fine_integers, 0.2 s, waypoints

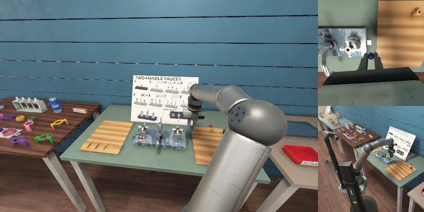R 339 -408 132, 1 -1 -100, -65 -76 0, 17. Base. Camera 4 94 595, 68 -54 -49, -62 -79 0
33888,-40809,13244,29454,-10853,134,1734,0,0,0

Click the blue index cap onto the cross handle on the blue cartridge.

37696,-38080,14344,29158,-11619,133,32,16,15,0
